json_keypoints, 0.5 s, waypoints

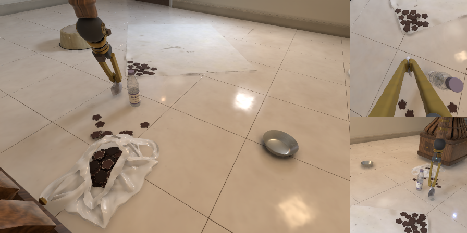R 874 437 119, 39 22 -89, 49 -87 -1, 1. Camera 277 -280 632, 65 38 -66, 53 -85 2
{"arm": {"points": [826.5, 409.8, 225.9, 868.4, 446.0, 118.9, 878.7, 427.6, 118.8]}}

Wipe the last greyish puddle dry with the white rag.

{"arm": {"points": [822.2, 447.1, 150.4, 865.5, 482.2, 43.7, 875.1, 464.7, 43.7]}}
